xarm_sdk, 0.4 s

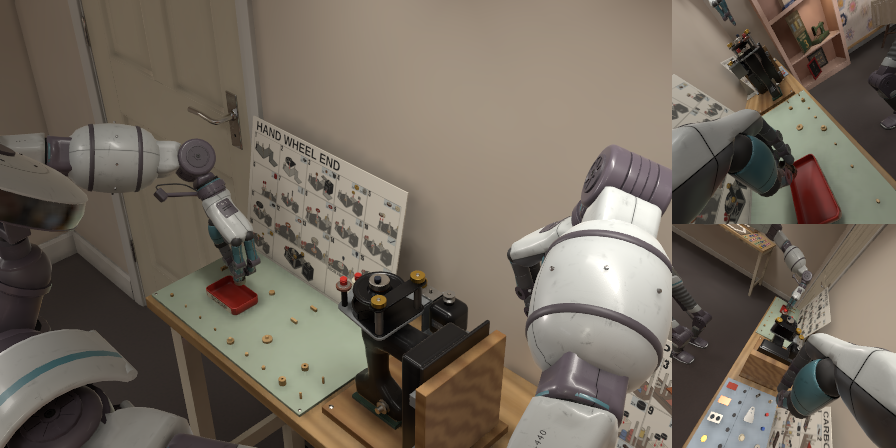R 675 -411 1179, -2 -16 -99, 11 98 -17, 0, tips 21 50 152, 25 66 155, 9 55 85. L 675 362 851, 1 -7 -100, -7 100 -7, 3, tips 21 -46 153, 35 -71 155, 8 -68 154. Base. Camera -111 -908 1948, 53 63 -56, 75 -67 -4
right.set_servo_cartesian([675.1, -410.7, 1179.0, -170.4, -0.1, 173.4])
right.set_gripper_position(0)
right.move_thumb(20.9, 49.5, 152.3)
right.move_index(25.2, 66.0, 154.9)
right.move_middle(8.7, 54.6, 85.0)
left.set_servo_cartesian([675.1, 361.8, 851.1, -176.2, 0.5, -175.9])
left.set_gripper_position(21)
left.move_thumb(21.0, -46.3, 152.7)
left.move_index(34.5, -71.2, 155.1)
left.move_middle(8.4, -68.1, 153.7)
base.move(0.0, 0.0, 0.0)

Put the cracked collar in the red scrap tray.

right.set_servo_cartesian([675.3, -410.6, 1178.9, -170.4, -0.2, 173.4])
right.move_thumb(21.1, 51.3, 151.7)
right.move_index(26.1, 63.4, 154.2)
right.move_middle(8.7, 54.3, 85.5)
left.set_servo_cartesian([667.3, 381.0, 840.6, -176.7, -0.1, -182.2])
left.set_gripper_position(0)
left.move_thumb(22.1, -56.9, 149.4)
left.move_index(32.3, -62.0, 152.0)
left.move_middle(8.2, -64.5, 152.1)
base.move(0.1, 0.0, 0.0)
